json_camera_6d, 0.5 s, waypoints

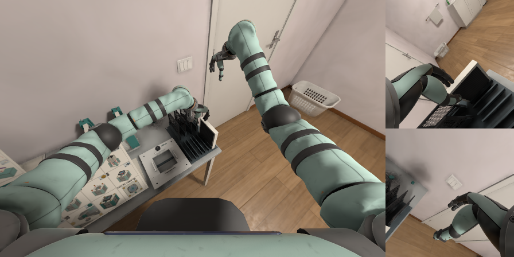R 106 -249 608, 1 61 80, -40 -73 56, 64, tips 13 1 104, 18 77 106, 4 78 105. L 44 -41 672, 0 61 79, -87 39 -30, 29, tips 13 -18 105, 18 -60 105, 4 -60 105. Base. Head 0 52. Camera 706, 0 -61 -79
{"right": {"position": [0.106, -0.249, 0.608], "rotation": [-0.916, 0.323, -0.236, -0.400, -0.727, 0.559], "gripper": 0.064, "thumb": [0.013, 0.001, 0.104], "index": [0.018, 0.077, 0.106], "middle": [0.004, 0.078, 0.105]}, "left": {"position": [0.044, -0.041, 0.672], "rotation": [0.492, 0.691, -0.530, -0.871, 0.387, -0.303], "gripper": 0.029, "thumb": [0.013, -0.018, 0.105], "index": [0.018, -0.060, 0.105], "middle": [0.004, -0.060, 0.105]}, "base": [0.000, 0.000, 0.000], "head": [-0.001, 0.899]}

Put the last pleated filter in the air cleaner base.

{"right": {"position": [0.107, -0.249, 0.608], "rotation": [-0.916, 0.323, -0.236, -0.400, -0.727, 0.558], "gripper": 0.064, "thumb": [0.013, 0.001, 0.105], "index": [0.018, 0.078, 0.106], "middle": [0.004, 0.078, 0.105]}, "left": {"position": [0.087, -0.032, 0.680], "rotation": [0.473, 0.697, -0.539, -0.881, 0.376, -0.287], "gripper": 0.030, "thumb": [0.013, -0.018, 0.105], "index": [0.018, -0.060, 0.105], "middle": [0.004, -0.060, 0.105]}, "base": [0.000, 0.000, 0.001], "head": [-0.001, 0.897]}
